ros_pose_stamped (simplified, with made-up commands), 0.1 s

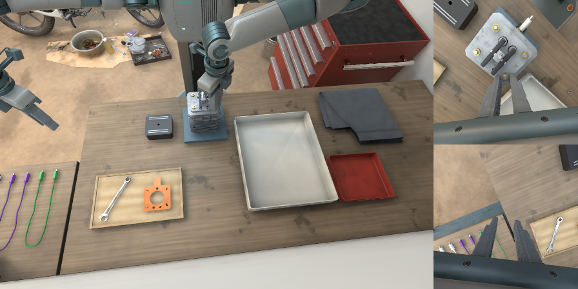R 559 -511 227, 0 0 -100, 52 85 0, 33. L 514 21 184, 0 0 -100, -76 65 0, 18. Base. Camera 973 -44 813, -43 7 -90, 12 99 2
right_pose: {position: {x: 0.5585, y: -0.5113, z: 0.2267}, orientation: {x: -0.270, y: -0.963, z: 0.000, w: 0.001}}
right_gripper: {position: 0.0331}
left_pose: {position: {x: 0.5138, y: 0.0210, z: 0.1845}, orientation: {x: -0.419, y: 0.908, z: -0.001, w: 0.001}}
left_gripper: {position: 0.0180}
base: {forward: 0.0000, left: 0.0000, turn_left: 0.000}

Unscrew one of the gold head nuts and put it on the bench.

right_pose: {position: {x: 0.5585, y: -0.5113, z: 0.2267}, orientation: {x: -0.270, y: -0.963, z: 0.001, w: 0.000}}
left_pose: {position: {x: 0.5162, y: 0.0196, z: 0.1846}, orientation: {x: -0.264, y: 0.964, z: 0.000, w: 0.001}}
base: {forward: -0.0001, left: -0.0002, turn_left: 0.000}
